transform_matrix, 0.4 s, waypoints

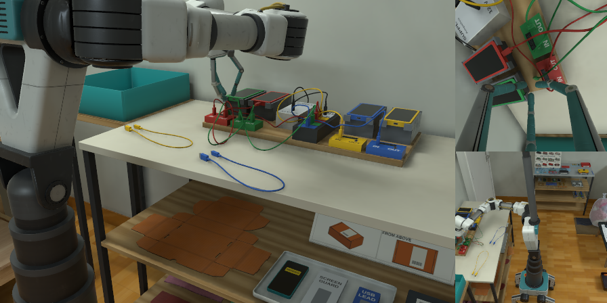R 697 6 103, 33 -1 -94, -54 82 -20, 22, tips 0 -17 199, 15 9 199, -15 8 199. Base. Camera -380 -700 403, 78 51 -36, 55 -84 0
matrix: -0.770 -0.544 0.333 0.697 -0.579 0.815 -0.007 0.006 -0.268 -0.198 -0.943 0.103; gripper: 0.022; thumb: 0.000 -0.017 0.199; index: 0.015 0.009 0.199; middle: -0.015 0.008 0.199
base: 0.000 0.000 0.000

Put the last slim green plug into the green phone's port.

matrix: -0.950 -0.257 0.174 0.693 -0.262 0.965 -0.003 0.007 -0.167 -0.049 -0.985 0.104
